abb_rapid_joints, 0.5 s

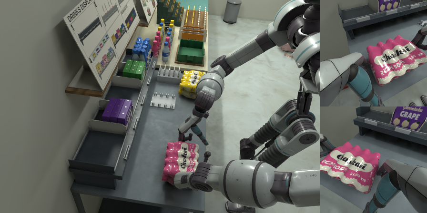R joints 52 15 -73 106 30 -80 82, 469 225 69, -37 31 -87, 93 10 -36, 85, tips 21 -14 152, 17 129 152, 8 54 93. L joints 71 85 -94 106 92 -34 19, 463 460 70, -37 -33 -87, -93 8 36, 87, tips 21 14 152, 17 -133 151, 8 -54 93. Torso joints 534. Base. Camera 562 1094 1089, 8 -74 -67, -99 -15 5
T_ROB_R: MoveAbsJ [52.2,15.0,-73.1,106.0,29.9,-79.9,82.0], vmax, fine, tool0;
T_ROB_R: g_MoveTo 85.1;
T_ROB_R: Set_thumb [20.9,-13.7,151.8];
T_ROB_R: Set_index [17.1,129.3,152.0];
T_ROB_R: Set_middle [8.4,54.4,92.6];
T_ROB_L: MoveAbsJ [70.5,84.6,-93.5,105.7,91.5,-34.2,19.2], vmax, fine, tool0;
T_ROB_L: g_MoveTo 87.1;
T_ROB_L: Set_thumb [21.2,14.0,151.7];
T_ROB_L: Set_index [16.8,-132.9,150.5];
T_ROB_L: Set_middle [8.4,-54.1,92.8];
Set_torso [534.2];
Set_base [0.0,0.0,0.0];

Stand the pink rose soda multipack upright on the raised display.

T_ROB_R: MoveAbsJ [55.2,16.0,-70.8,104.7,36.3,-76.4,75.4], vmax, fine, tool0;
T_ROB_R: g_MoveTo 83.6;
T_ROB_R: Set_thumb [20.7,-13.2,151.7];
T_ROB_R: Set_index [30.7,130.3,153.2];
T_ROB_R: Set_middle [8.4,54.5,91.9];
T_ROB_L: MoveAbsJ [76.5,81.3,-95.0,104.7,96.3,-38.0,14.6], vmax, fine, tool0;
T_ROB_L: g_MoveTo 83.3;
T_ROB_L: Set_thumb [20.8,13.2,151.6];
T_ROB_L: Set_index [29.8,-124.4,154.4];
T_ROB_L: Set_middle [8.4,-54.0,92.8];
Set_torso [535.7];
